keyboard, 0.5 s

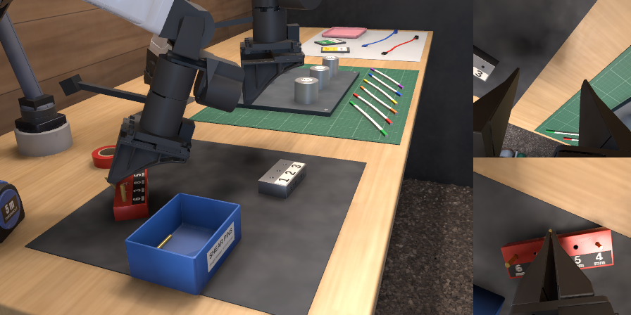R -194 300 617, -36 93 -7, -18 0 98, 3. L 10 230 792, 2 100 -1, -1 1 100, 75. Camera 1190, -1 41 91, 100 3 0

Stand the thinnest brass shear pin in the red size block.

R> d10 r2 w1 i2 l12 x1
